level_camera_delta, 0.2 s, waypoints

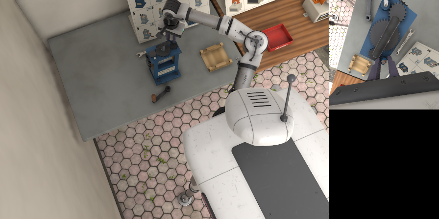R 18 1359 836, 0 100 -1, -91 1 41, 21. Base. Camera 1587, -1 94 34, 100 1 0

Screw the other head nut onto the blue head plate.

R505473501500501500511 B500500500
